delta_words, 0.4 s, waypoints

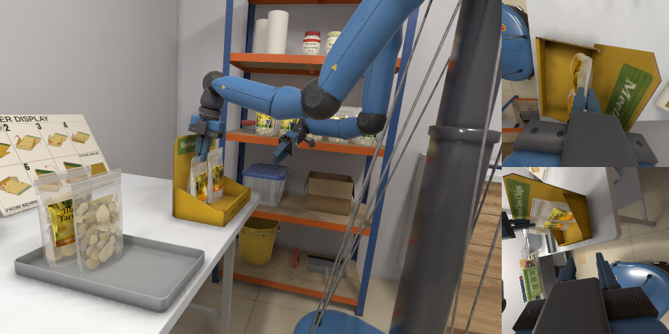R 119 189 1115, -58 60 -56, 16 75 64, 40. L -143 160 846, -16 99 5, -95 -17 27, 7. Base. Camera 1092, 2 21 98, 100 -8 0

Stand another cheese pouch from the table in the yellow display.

R right 0 L up 1 tipaway 0 open 30 B500500500
